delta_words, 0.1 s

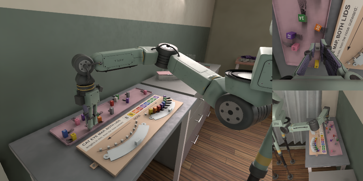R -192 360 524, 0 100 1, 87 1 -48, 14. Base. Camera 391, 0 38 92, 100 -1 0

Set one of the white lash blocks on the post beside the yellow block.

R up 9 close 6 B500500500
